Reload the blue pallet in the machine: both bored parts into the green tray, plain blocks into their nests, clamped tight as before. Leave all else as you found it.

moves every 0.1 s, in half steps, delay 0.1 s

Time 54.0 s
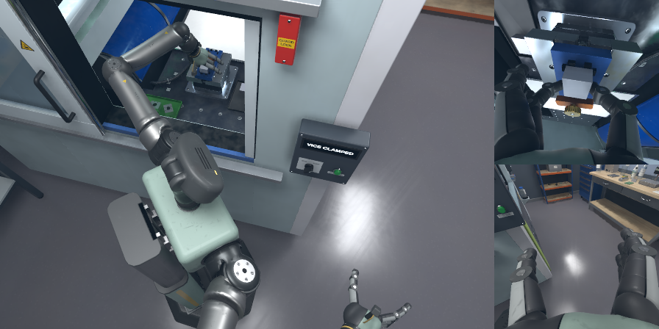C562 R591740285565535568574491434126t500425645i523574647m500574647r477574647e471699216 L450790541518592534403510524033t500526644i523422645m500476646r477422644e386718465

L500508496
L498508496
L500506498
hold
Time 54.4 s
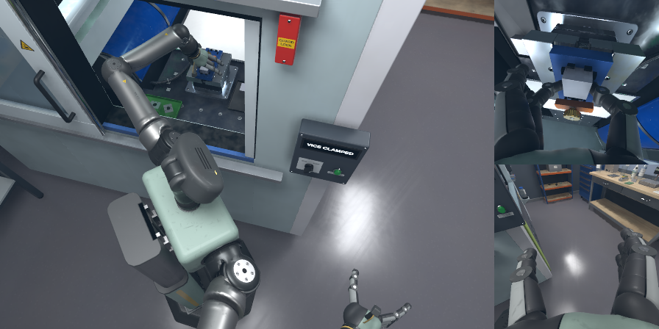C562 R591740285565535568574491433126t500425645i523574647m500574647r477574647e471699216 L450791541518592535403510524033t500526644i523422645m500475646r477422644e386718464

hold
hold
L500498500500500500500
hold
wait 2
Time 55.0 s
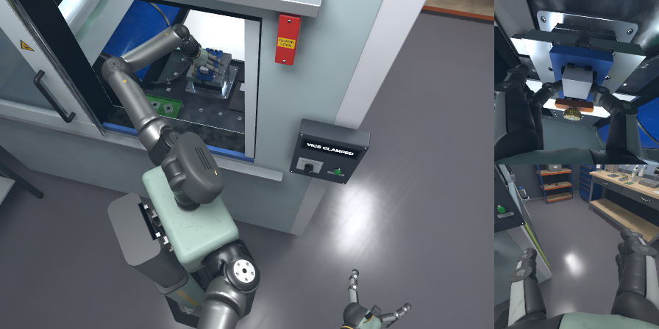C562 R591740285565535568574491434126t500425645i523574647m500574647r477574647e471699216 L450791542518592535403510524033t500526644i523422645m500475646r477422644e386718464

L500498498
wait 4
L500502498t500486496m500522493
L498506496498502500500t500499500m500501500
Lt500501500m500499500
L500506496498500502500
L500504498t500501500
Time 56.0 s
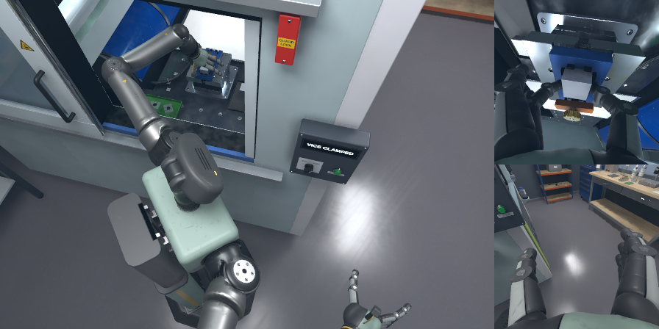C562 R591740285565535568574491433126t500425645i523574647m500574647r477574647e471699216 L450791541519592534404510524037t500528644i523422645m500473647r477422644e386718464

L500502498t500501500i500498499m500499500r500498499
L500494498t500506500i500495498m500495500r500495498
L500484498t500511500i500487493m500491500r500486493
L498470498t500512500i500486492r500485492
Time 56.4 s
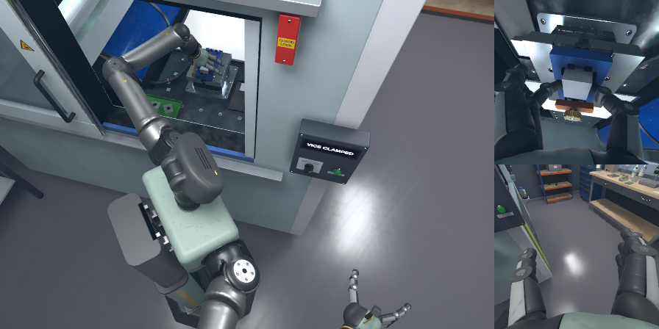C562 R591740285565535568574491434126t500425645i523574647m500574647r477574647e471699216 L450790541518593533403510524045t500532644i523417643m500469646r477417642e386718465

L502462496t500506500i500487491r500487492
L526462490i500487491m500498500r500488491e514494508
L556470484i500490493r500491493e528490516
L580488478502500500500i500493494e538498524
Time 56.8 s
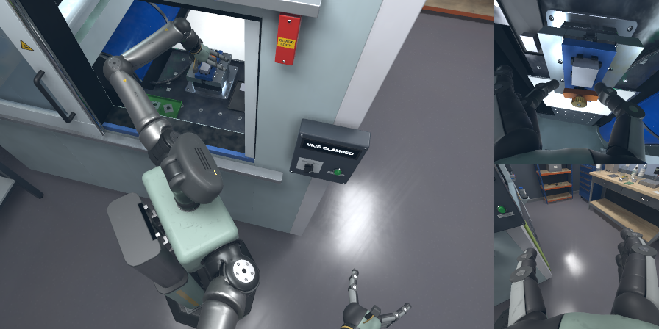C562 R591740285565535568574491433126t500425645i523574647m500574647r477574647e471699216 L454783540518592534403510524056t500538644i523402633m500464646r477403633e387717465

L590500476r500496497e550518534
L578506480i500498498e544536532
L554508486t500500501i500498498e536528524
L540506490e524502512
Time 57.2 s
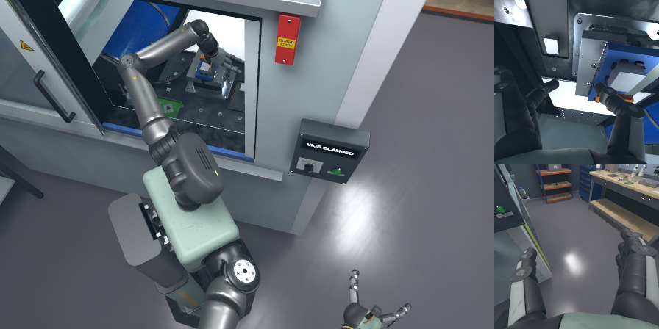C562 R592740285565535568574491433126t500425645i523574647m500574647r477574647e471699216 L471784536518592534403510524056t500538644i523401632m500464646r477397629e397720472

L538506490e526470506
L546510490e534446502
L558530498502500498500i500497498e552434502
L564554504e568448508
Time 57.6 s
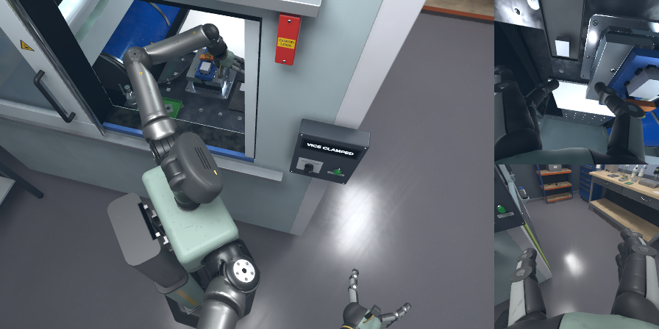C562 R591740285565535568574491433126t500425645i523574647m500574647r477574647e471699216 L481787535518592535403510524056t500538645i523402633m500464646r477397629e404714474

L562572510i500496496e574474514
L550582516502500498500
L532584516
L518582512
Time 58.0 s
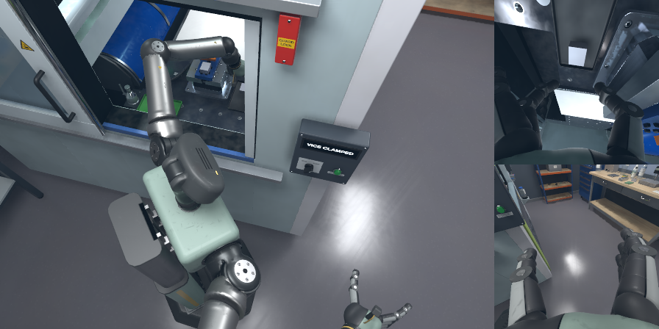C562 R592740285565535568574491433126t500425645i523574647m500574647r477574647e471699216 L494804538517592536403509524056t500538645i523398630m500464646r477397629e420707476

L508568506
L502554502
L500530500
L498512500
